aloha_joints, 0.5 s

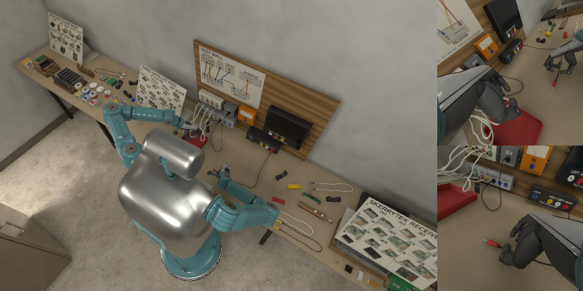R joints 46 32 -91 113 0 -61 109, 378 -4 37, 1 45 -89, 100 -2 0, 10, tips 18 29 106, 18 65 108, 6 43 74. L joints 85 70 -99 122 74 -37 28, 413 204 183, -14 -22 -97, -85 53 0, 10, tips 17 -29 106, 17 -66 108, 7 -44 74. Torso joints 366. Base. Camera -203 -376 1418, 45 29 -84, 55 -83 1
[1.489, 1.223, -1.734, 2.129, 1.297, -0.644, 0.495, 0.11, 0.017, -0.029, 0.106, 0.017, -0.066, 0.108, 0.007, -0.044, 0.074, 0.795, 0.550, -1.581, 1.970, -0.007, -1.064, 1.895, 0.11, 0.018, 0.029, 0.106, 0.018, 0.065, 0.108, 0.006, 0.043, 0.074, 0.366, 0.000, 0.000, 0.000]

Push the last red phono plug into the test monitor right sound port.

[1.489, 1.223, -1.734, 2.129, 1.297, -0.643, 0.495, 0.11, 0.017, -0.029, 0.106, 0.017, -0.065, 0.108, 0.007, -0.044, 0.074, 0.738, 0.426, -1.580, 1.789, -0.070, -1.008, 1.909, 0.04, 0.018, 0.034, 0.106, 0.018, 0.060, 0.108, 0.006, 0.043, 0.074, 0.366, 0.000, 0.000, 0.000]
